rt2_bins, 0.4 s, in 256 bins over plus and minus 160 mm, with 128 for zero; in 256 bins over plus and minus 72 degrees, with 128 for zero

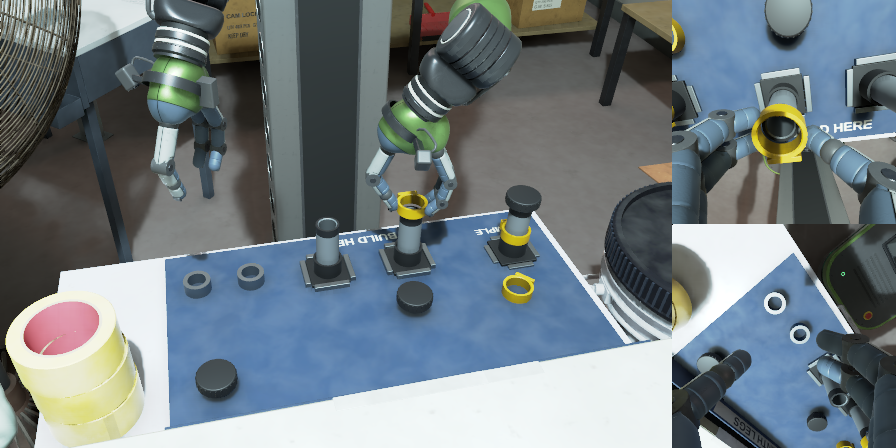R 409 -276 198, 0 0 -100, -84 54 0, 52, tips 0 -35 146, 12 34 147, -12 34 147. L 422 8 116, 2 3 -100, -25 -97 -3, 32, tips 0 23 144, 12 -26 146, -12 -26 146. Base. Camera 1112 -255 663, -76 17 -63, 22 98 0

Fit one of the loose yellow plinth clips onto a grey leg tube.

0 128 128 128 128 128 128 150 128 128 128 128 128 128 128 128 128 128 128 107 128 128 128 221 128 128 128 128 128 128 128 128 128 128 128 128
